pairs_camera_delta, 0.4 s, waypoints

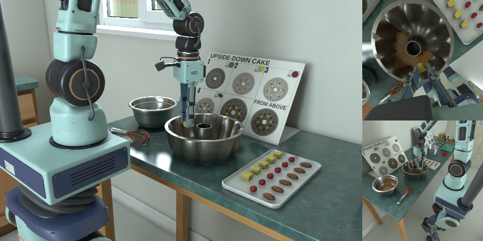R 20 -5 1031, 0 94 34, 37 32 -87, 23. Base. Camera 473, 0 -94 -34

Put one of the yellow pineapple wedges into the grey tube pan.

position x=+2 y=+22 z=+8 grip=-2 | base forward=+0 left=+0 turn_left=+0.0
